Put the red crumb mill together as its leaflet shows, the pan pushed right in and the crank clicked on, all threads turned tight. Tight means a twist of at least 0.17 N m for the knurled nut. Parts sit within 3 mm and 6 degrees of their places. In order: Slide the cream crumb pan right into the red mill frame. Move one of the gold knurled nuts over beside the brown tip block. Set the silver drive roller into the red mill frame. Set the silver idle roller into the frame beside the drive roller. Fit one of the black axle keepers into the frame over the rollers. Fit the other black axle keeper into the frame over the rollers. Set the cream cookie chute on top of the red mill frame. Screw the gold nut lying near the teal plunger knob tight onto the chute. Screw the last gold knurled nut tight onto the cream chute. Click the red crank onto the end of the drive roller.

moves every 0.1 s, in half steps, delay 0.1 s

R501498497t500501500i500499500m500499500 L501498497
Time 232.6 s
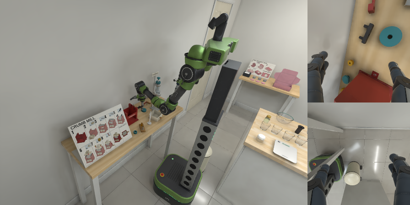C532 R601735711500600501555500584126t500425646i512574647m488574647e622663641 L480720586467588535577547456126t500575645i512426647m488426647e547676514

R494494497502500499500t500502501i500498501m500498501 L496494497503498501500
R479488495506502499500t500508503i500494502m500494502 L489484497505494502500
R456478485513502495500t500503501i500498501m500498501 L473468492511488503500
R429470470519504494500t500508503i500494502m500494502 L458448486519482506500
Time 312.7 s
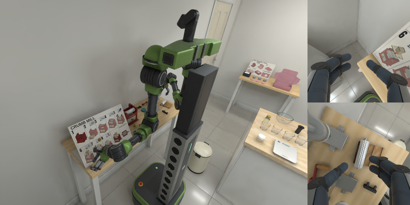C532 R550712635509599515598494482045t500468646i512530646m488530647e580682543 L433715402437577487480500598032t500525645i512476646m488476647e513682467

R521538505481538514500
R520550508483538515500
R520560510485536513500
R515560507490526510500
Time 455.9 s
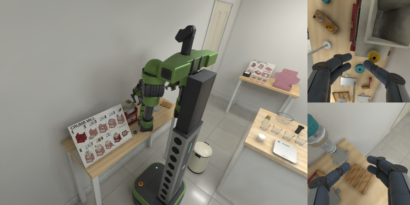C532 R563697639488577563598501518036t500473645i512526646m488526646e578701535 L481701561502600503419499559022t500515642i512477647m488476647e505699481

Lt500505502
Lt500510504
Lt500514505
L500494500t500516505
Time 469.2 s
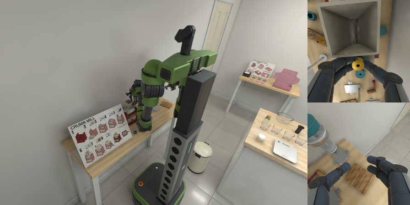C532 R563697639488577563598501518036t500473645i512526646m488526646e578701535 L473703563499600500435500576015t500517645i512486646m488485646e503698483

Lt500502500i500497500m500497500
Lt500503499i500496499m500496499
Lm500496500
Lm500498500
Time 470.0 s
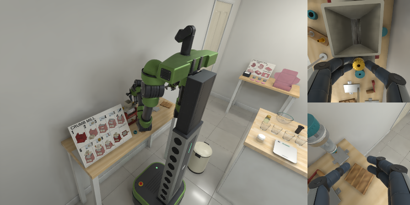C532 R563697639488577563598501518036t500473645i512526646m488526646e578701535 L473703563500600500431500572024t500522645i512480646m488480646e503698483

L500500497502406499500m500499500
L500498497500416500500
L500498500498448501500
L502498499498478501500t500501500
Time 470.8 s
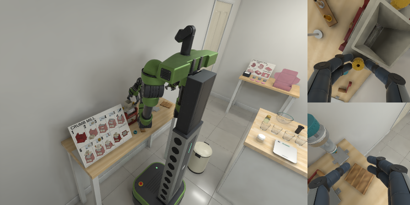C532 R563697639488577563598501518036t500473645i512526646m488526646e578701535 L473703563500600500403500525021t500519646i512482647m488482647e503697489

Lt500499500i500501500m500501500
Lt500491496i500506497m500507497
Lt500482492i500513495m500514495
L500500497500516500500t500477489i500517493m500518493
L500498497500546500500t500477488i500516493m500518492
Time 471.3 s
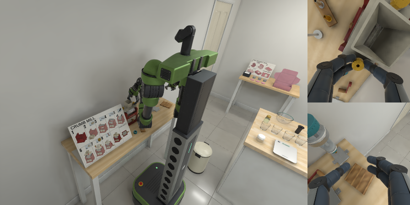C532 R563697639488577563598501518036t500473645i512526646m488526646e578701535 L472703563500600500404500527014t500516644i512486645m488484646e503697489

L502498496500576500500t500478489m500518492
L502498496501594502500
L502496496503584500500
L502496496503552500500t500477489m500519492
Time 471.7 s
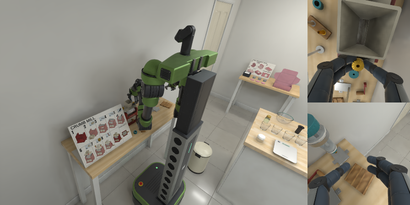C532 R563697639488577563598501518036t500473645i512526646m488526646e578701535 L472703563500600500427500569014t500516644i512487645m488484646e503698484

hold
hold
L502496496500502500500
hold
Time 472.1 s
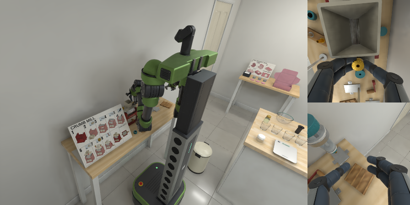C532 R563697639488577563598501518036t500473645i512526646m488526646e578701535 L472703563500600500434500576014t500516644i512487645m488484646e503698482

hold
Lt500487495i500509497m500511496
Lt500499500i500501500m500501500
Lt500501500i500499500m500499500
Lt500502500i500497500m500497500
Lt500502500
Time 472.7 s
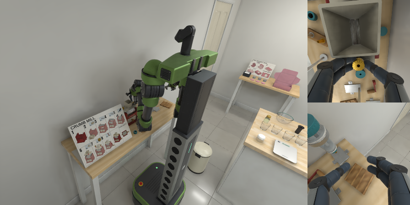C532 R563697639488577563598501518036t500473645i512526646m488526646e578701535 L473703563500600500435500576018t500519645i512486646m488483646e503698483

Lt500501499m500498500
hold
Li500499500
L500500497500484500500
L500500497500454500500
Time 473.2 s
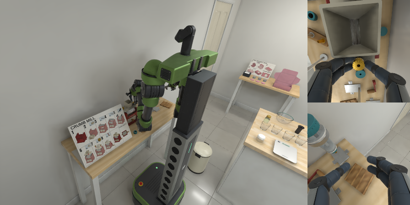C532 R563697639488577563598501518036t500473645i512526646m488526646e578701535 L473703563500600500433500574021t500520644i512483645m488481646e503698483

L500500497500424500500
L502498499500406500500i500498500m500499500
L502498499501416502500t500501501i500497501
L502498499501448502500
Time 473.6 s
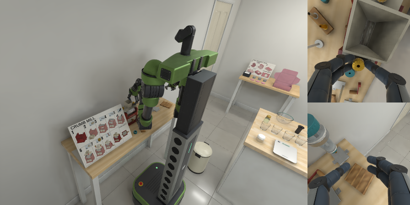C532 R563697639488577563598501518036t500473645i512526646m488526646e578701535 L473703563500600500406500534022t500521644i512482646m488480646e503697488

Lm500499500
L500498497500494500500i500499500
Lt500496500i500504500m500504500
hold
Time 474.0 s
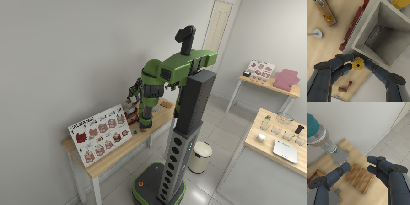C532 R563697639488577563598501518036t500473645i512526646m488526646e578701535 L473703563500600501403500524023t500521645i512481646m488480646e504697489

hold
Lt500501500i500503500m500504500
Lt500490497i500507498m500507498
Lt500479490i500516493m500515493
Lt500471484i500521490m500521490
Lt500474486i500519491m500519491
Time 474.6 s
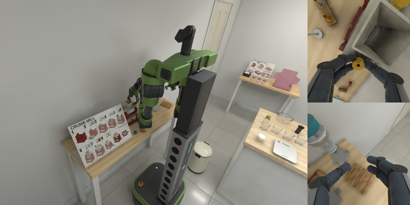C532 R563697639488577563598501518036t500473645i512526646m488526646e578701535 L473703563500600500403500524015t500517644i512486646m488485646e503697489

L500498497500516500500t500474487i500519491m500520491
L502498496500548500500t500474487i500520491m500521491
L502496496500576500500
L502496496501594502500
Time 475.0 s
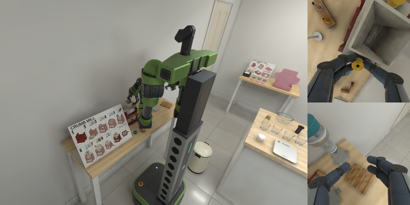C532 R563697639488577563598501518036t500473645i512526646m488526646e578701535 L472703563500600500408500540014t500516644i512486645m488485646e503697486

L502496496501584502500
L502496496501552502500
hold
hold
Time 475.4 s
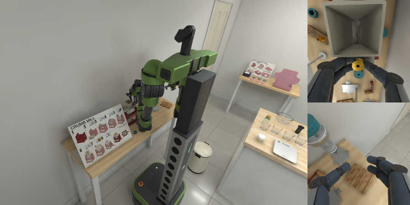C532 R563697639488577563598501518036t500473645i512526646m488526646e578701535 L472703563500600500433500575014t500516644i512487645m488485646e503698483

hold
Lt500479490i500515494m500517493
Lt500492497i500506498m500507498
Lt500501500i500499500m500499500
Lt500502500i500498500m500498500
L500498497t500502500i500497500m500497500
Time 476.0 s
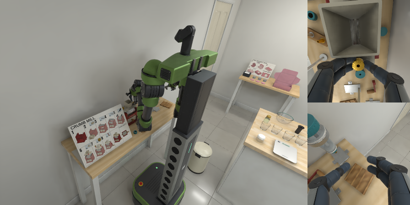C532 R563697639488577563598501518036t500473645i512526646m488526646e578701535 L473703563500600500434500575016t500518644i512486646m488484646e503698483

hold
L500500497500498500500
L500500497500470500500t500499499
L500500497500438500500
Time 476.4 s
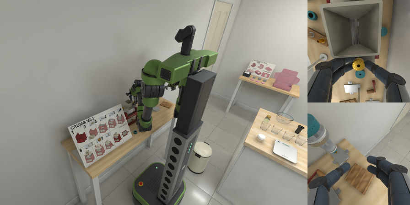C532 R563697639488577563598501518036t500473645i512526646m488526646e578701535 L472703563500600500431500572021t500520644i512483646m488481646e503698483

L502498499502414499500
L502498499501408502500
L502498499501430502500
hold
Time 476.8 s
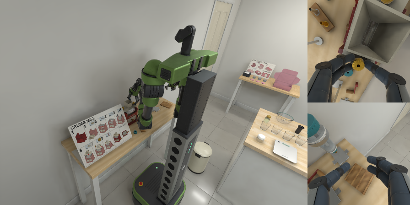C532 R563697639488577563598501518036t500473645i512526646m488526646e578701535 L473703563500600501406500534021t500520644i512483646m488481646e503697487

L500498497
Lt500504502i500501501m500502501
Li500503501m500503501
Lm500504501
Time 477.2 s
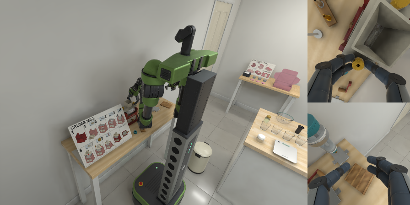C532 R563697639488577563598501518036t500473645i512526646m488526646e578701535 L473703563499600501403499525023t500523645i512484647m488483647e504697489

Lt500496499i500503499m500503499
Lt500481493i500513495m500513495
Lt500470485i500522489m500522489
Lt500471484i500524488m500524488
Lt500473486i500523489m500523489
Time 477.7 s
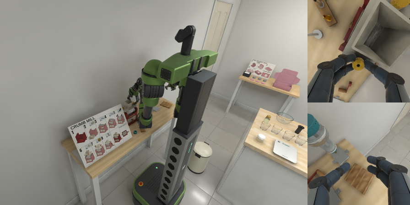C532 R563697639488577563598501518036t500473645i512526646m488526646e578701535 L473703563499600500403499525014t500517643i512486646m488486646e504697489

L500496497500504500500t500480491i500518492m500518492
L502496496500530500500t500483493i500516493m500516493
L502498496500562500500
L500498497500586500500i500515494
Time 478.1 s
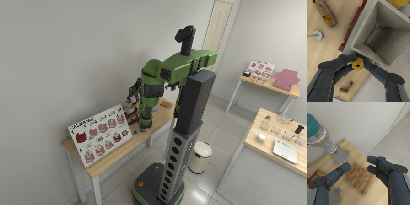C532 R563697639488577563598501518036t500473645i512526646m488526646e578701535 L473703563500600500405500530013t500517643i512487645m488486646e503697488

L500498497501594502500t500481492i500516493m500517493
L500498497501570502500t500478490i500518492m500519492
Lt500475488i500521491m500521491
Lt500474487i500521490m500522490
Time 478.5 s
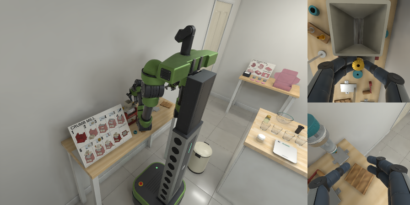C532 R563697639488577563598501518036t500473645i512526646m488526646e578701535 L473703563500600500431500572013t500517643i512487645m488486646e503698483

Lt500476488i500520491m500520491
Lt500482492i500515493m500516493
Lt500484493i500513494m500514494
Lt500484494
L499496496
L500496493
hold
Lt500480492i500515494m500516494
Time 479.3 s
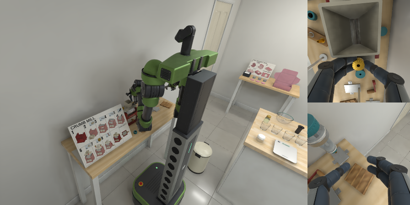C532 R563697639488577563598501518036t500473645i512526646m488526646e578701535 L473703563500600500434500576014t500518644i512488645m488487646e503698482

Lt500478490i500517493m500518492
Lt500476488i500519492m500520491
Li500518492m500519491
Lt500486495i500510496m500511496
Lt500499500i500501500m500501500
Lt500501500i500498500m500499500
Lt500502500i500497500m500497500
Lt500502499i500497499m500497499
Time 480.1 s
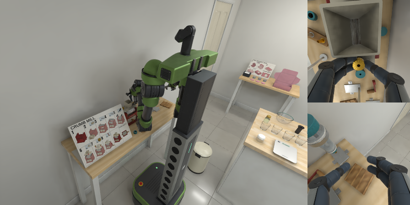C532 R563697639488577563598501518036t500473645i512526646m488526646e578701535 L473703563500600500434499576017t500520645i512486646m488485646e503698482

hold
hold
Li500499500
L500500497500486500500
